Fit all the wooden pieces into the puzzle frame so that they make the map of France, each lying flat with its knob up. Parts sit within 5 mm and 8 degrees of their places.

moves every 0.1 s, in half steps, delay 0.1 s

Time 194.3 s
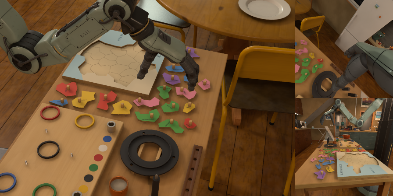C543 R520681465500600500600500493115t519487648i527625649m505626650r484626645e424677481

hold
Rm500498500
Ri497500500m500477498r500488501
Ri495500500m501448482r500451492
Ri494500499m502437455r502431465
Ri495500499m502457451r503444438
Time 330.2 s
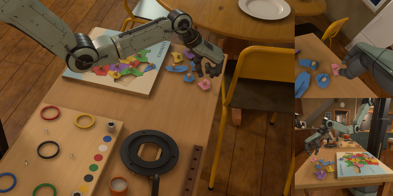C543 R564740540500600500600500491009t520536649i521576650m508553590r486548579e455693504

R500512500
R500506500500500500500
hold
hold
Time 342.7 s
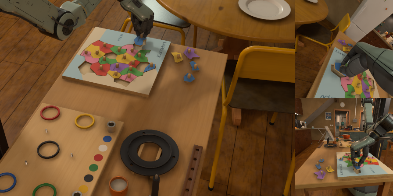C543 R503740602501600496588497453000t519544648i521570650m508554576r486551568e432688539

R500512500
R500508500
hold
hold
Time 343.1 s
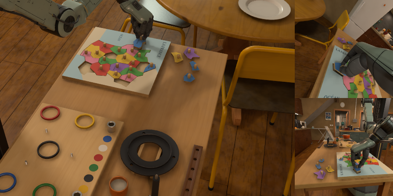C543 R503742602501600495587497452000t519544648i521570650m508554576r486551568e432687540

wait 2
R499502502501498498500
R499506502502496497500
R499508502
R500508500
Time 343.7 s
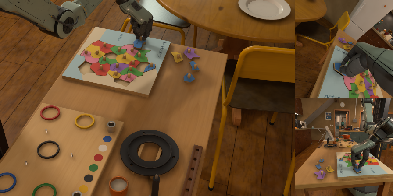C543 R503743602502600496588496453000t519544648i521570650m508554576r486551568e431688539

R500510500t502509497
R500510500
R500508500
R500506500
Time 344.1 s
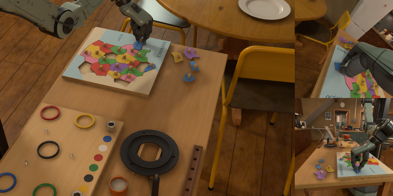C543 R503745602502600496588496453000t520544648i521570650m508554576r486551568e431688539

hold
hold
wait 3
R499500497498496499500t501505499i501495499
R499500497498494499500t499500500i500499500
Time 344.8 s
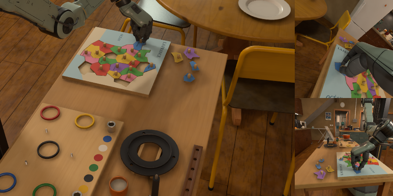C543 R503746602502600496589496454000t520544648i521570650m508554576r486551568e431688539

R498500499500496500500t500499500i500501500
hold
R501500498t500499500i500501500
Ri500501500
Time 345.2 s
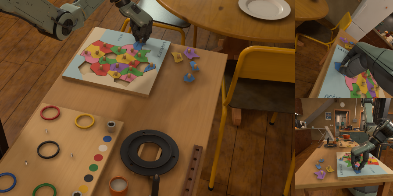C543 R503746602503600496590496456002t520542649i521571650m508554576r486551568e431689538

R500500500t500495500i499505500m500500501r500500501
Rm500501504r500498505
Rm500500506r500499506
Ri500501500m500496507r500499506
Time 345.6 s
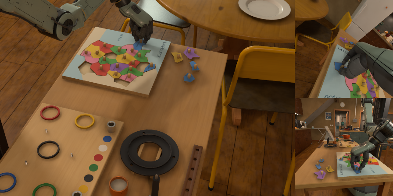C543 R503746602503600496590496456009t519537649i521576650m509554580r486550572e431689538

R500490500t500499500m499498507r500499506
R501476498m499500506r500499505
R515464491502502501500r500499504
R535458479503506502500m500500503
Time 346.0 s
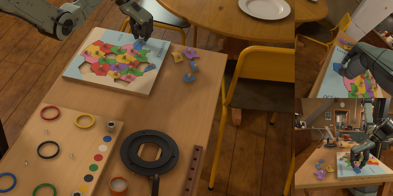C543 R504741601502600496589496455009t519537649i521576650m508552588r486549579e432689538

R564468463502510504500m500500502
R593484448504512505500
R604494441503512502500
R601500439503512499500
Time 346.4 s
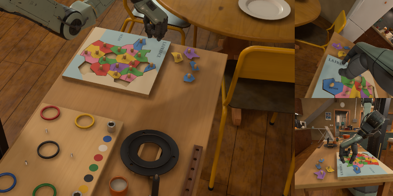C543 R522737591499600499585500448009t519536649i521576650m508552590r486548580e442686536

R590502446501512498500
R574506455501510498500
R554512471501506498500
R534522481501506498500
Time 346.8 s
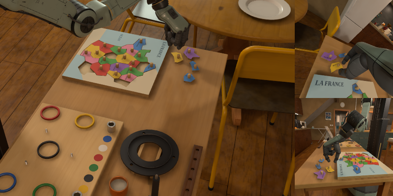C543 R539738581499600500581501442009t519536649i521576650m508552590r486548580e452680534

R516522489
R504516498
R500508500
R500504500
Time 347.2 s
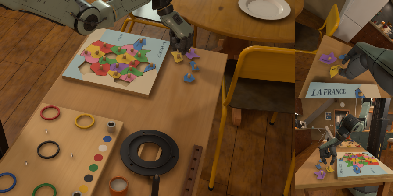C543 R541742580500600500580500440009t519536649i521576650m508552590r486548580e453679534

hold
hold
hold
R499508502
R500516500
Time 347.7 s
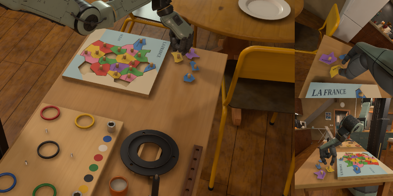C543 R542742580500600500580500440009t519536649i521576650m508552590r486548580e453679534

R500520500
R500520500t500502500i500497500
R500514500t500505500i500494500
R500508500i501494500
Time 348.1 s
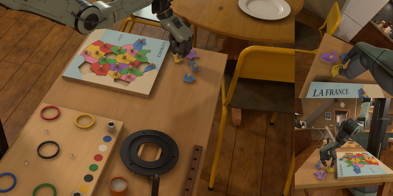C543 R542747580500600500580500440007t519538649i521575650m508552590r486548580e454679534

Rt500505500i501494500
Rt500504500i501494500
Rt500501499i500498499
Rt501504498i501495497m500500499r500500499
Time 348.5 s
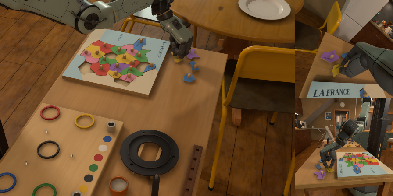C543 R542747580500600500580500440000t519542649i522569651m508552590r486548580e454678534

Rt501508497i501491496m500500496r500500496
R500488500t501510497i501490497
R500474500500498500500m500500496r500500496
R498470499500486500500m500500496r500500497
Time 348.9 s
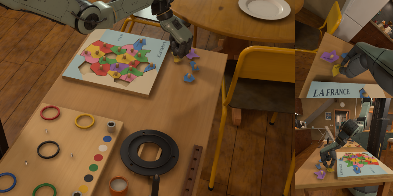C543 R542746580500600500580500441000t520542648i522568650m508552586r486548576e453679534

R498472499498474499500m500500496r500500497
R493474496498464499500m500500496r500501497
R491472496501456498500
R485474493501450498500m500500496r500501497
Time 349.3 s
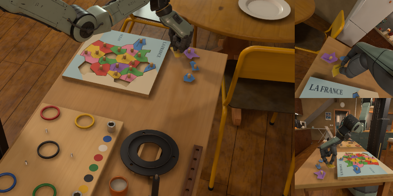C543 R541739579500600499592499460000t519542648i522567650m508553581r486549572e448688527

R477476488501446498500
R469480485501442498500m500500497r500501497
R463486483500438500500m500501498
R461492482500434500500
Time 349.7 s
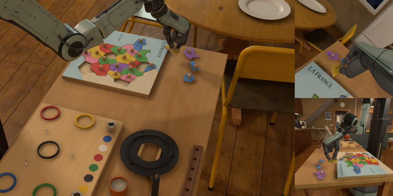C543 R535734577502600500600498502000t519542648i522567650m508553577r486550568e439698515

R460496481501434498500m500501499r500501499
R460500481502434501500
R460502481502434501500
R460500481502434501500
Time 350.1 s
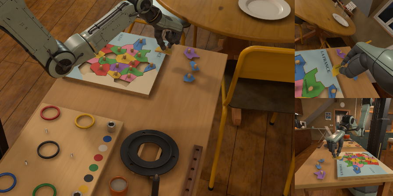C543 R526733573503600501586497551000t519542648i522567650m508554576r486551567e434704504

R460502481501434503500
R458502480501430503500
R455504481501426503500
R455506481500426504500
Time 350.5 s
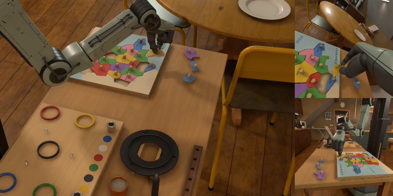C543 R516733569502600503548497587000t519542648i522567650m508554576r486551567e434705499

R458510480500426504500
R461516482501430503500
R471522486501440503500
R482524491498452503500
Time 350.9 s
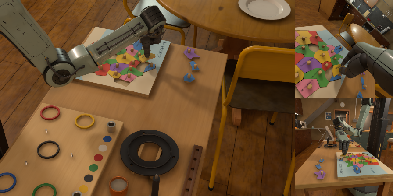C543 R507736565501600503496497600000t519542648i522567650m508554576r486551567e439703498

R492522495498464503500
R497520498498478503500
R500516500499490502500
R500512500
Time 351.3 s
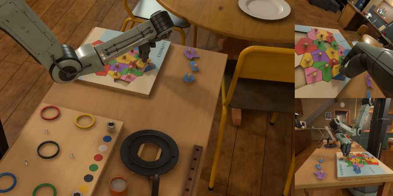C543 R506741564499600502473498596000t519542648i522567650m508554576r486551567e443701500

R500506500
hold
hold
hold
hold
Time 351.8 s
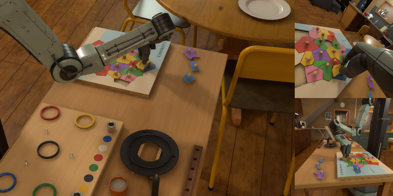C543 R506742564499600502472497596000t519542648i522567650m508554576r486551567e443701500

R497500501500490500500
R494502501499482502500
R496502502499486502500
R499504502
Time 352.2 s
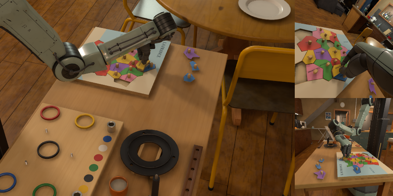C543 R505742564498600502464498593000t519542648i522567650m508554576r486551567e445700501

R500508500
R500510500
R500510500
R500510500
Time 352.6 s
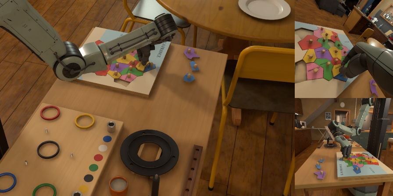C543 R505744564498600502463498593000t519542648i522567650m508554576r486551567e445700501

R498508499
R498506499
hold
hold
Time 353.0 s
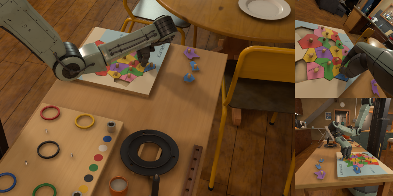C543 R505746564498600502464498593000t519542648i522567650m508554576r486551567e444700501

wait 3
R501500498t501505499i501496499
R503500499500498500500t501500500i500499500
Rt500499500i500501500
hold
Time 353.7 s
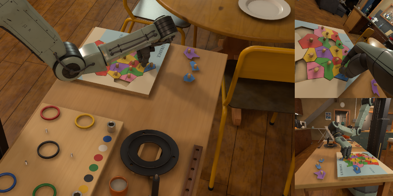C543 R505746564498600502463498593001t520541648i522568650m508554576r486551567e445700501

Rt500499500i500501500
Rt500499500i500501500
Rt500495500i499504500
Rt500496500
Rt500498500i499505500m500499503r500499504
Rm500499504r500499506
